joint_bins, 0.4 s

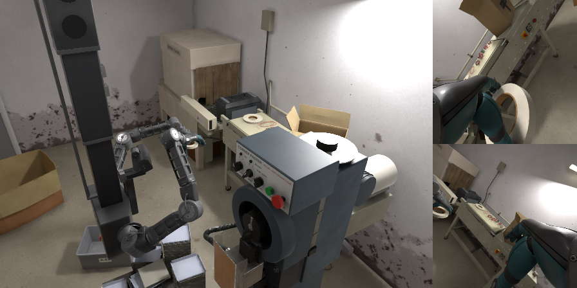R joints 121 21 -51 87 -107 103 -137, 457 -37 1185, 32 9 -94, 88 34 34, 96, tips 15 -12 123, 21 104 125, 4 106 125, -13 107 122. L joints -46 127 50 69 106 -59 -13, 661 476 891, 6 25 -97, -95 30 2, 96, tips 15 24 117, 21 -115 119, 4 -113 122, -12 -110 121. Torso joints 21. Base. Camera -132 -1344 2076, 42 75 -51, 87 -49 0

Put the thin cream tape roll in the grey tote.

128 128 128 128 128 128 128 255 128 128 128 128 128 128 128 128 128 128 128 128 153 81 103 177 93 126 156 255 128 128 128 128 128 128 128 128 128 128 128 128 128 128 128 128
